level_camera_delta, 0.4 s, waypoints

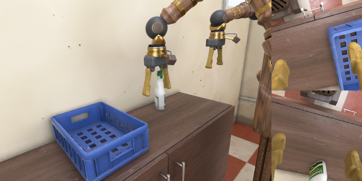R 382 148 836, 0 100 0, -76 0 -65, 100. L 70 186 594, 0 100 0, -76 0 -65, 100. Camera 438, -1 30 95, 100 5 0

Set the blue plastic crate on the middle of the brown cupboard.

R500562500500500500500 L500562500500500500500
